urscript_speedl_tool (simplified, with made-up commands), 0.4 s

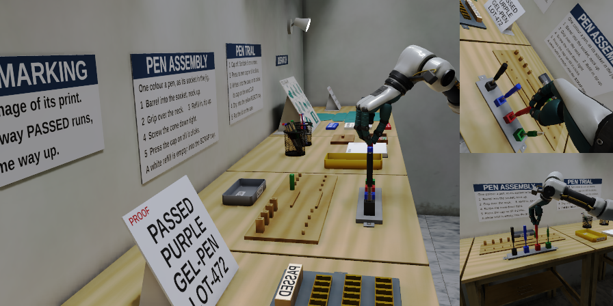R 349 225 1206, -9 99 7, -98 -8 -16, 0, tips 15 40 124, 24 55 125, 6 51 125, -10 40 62, -21 40 56. Base. Camera 394, -1 20 98, 100 5 0

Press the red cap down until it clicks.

speedl(in_tool([-0.002, 0.005, -0.026, 0.00, -0.01, 0.01]), a=5)
rq_move(253)
set_thumb([0.000, 0.000, 0.000])
set_index([0.000, 0.000, 0.000])
set_middle([0.000, 0.000, 0.000])
set_ring([0.000, 0.002, -0.001])
set_little([0.000, 0.000, 0.000])
set_base([0.000, 0.000, 0.000])
